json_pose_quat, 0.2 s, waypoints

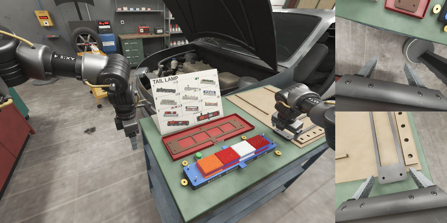R 739 -527 46, 29 -46 -84, -84 -54 0, 96. L 510 199 133, 0 0 -100, -85 -53 0, 74. Base. Camera 137 11 556, 80 10 -59, 12 -99 0
{"right": {"position": [0.739, -0.527, 0.046], "rotation": [0.135, 0.841, -0.461, 0.249], "gripper": 0.096}, "left": {"position": [0.510, 0.199, 0.133], "rotation": [0.001, -0.874, 0.487, -0.001], "gripper": 0.074}, "base": [0.000, 0.000, 0.000]}

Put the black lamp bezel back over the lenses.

{"right": {"position": [0.739, -0.528, 0.027], "rotation": [0.135, 0.841, -0.461, 0.250]}, "left": {"rotation": [0.002, -0.873, 0.487, 0.000]}}
